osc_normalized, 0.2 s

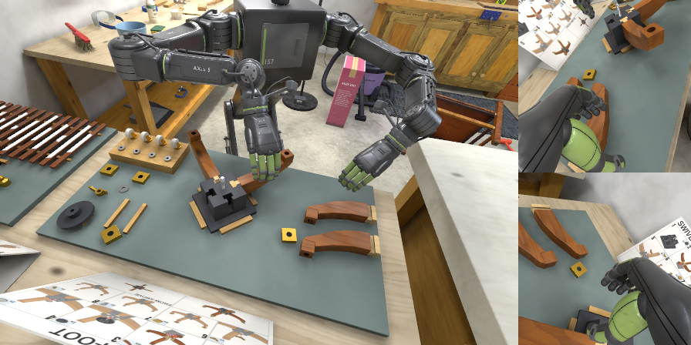R 498 -172 941, -1 1 -100, 100 6 -1, 60, tips 15 9 124, 21 84 125, 4 84 126, -12 85 122, -28 86 109. L 528 101 877, -20 -2 -98, -31 95 4, 72, tips 15 -3 124, 21 -90 126, 4 -90 126, -12 -91 122, -28 -92 108. Base. Camera 922 -345 1385, -65 24 -72, 28 96 7

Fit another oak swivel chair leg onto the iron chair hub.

[0.000, 0.002, 0.000, 0.000, 0.000, 0.000, -0.25, 0.000, 0.000, 0.000, 0.000, 0.000, 0.000, 0.000, 0.000, 0.000, 0.000, 0.000, 0.000, 0.000, 0.000, 0.000, 0.070, -0.006, -0.053, 0.018, -0.055, 0.215, -0.49, 0.000, 0.000, 0.000, 0.000, 0.000, 0.000, 0.000, 0.000, 0.000, 0.000, 0.000, 0.000, 0.000, 0.000, 0.000, 0.000, 0.000, 0.000]
